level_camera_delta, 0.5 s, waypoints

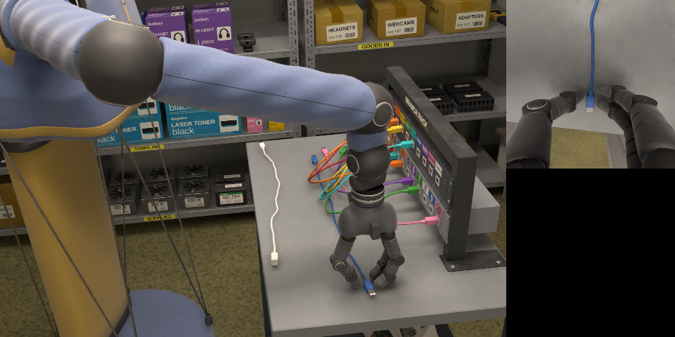R 170 780 924, 1 100 -3, 99 0 16, 22, tips 0 -23 176, 15 21 178, -15 22 178. Base. Camera 802, -3 49 87, 100 7 0

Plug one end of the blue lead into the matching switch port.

R499504500500500500479t500506500i500495500m500493500 B500500500
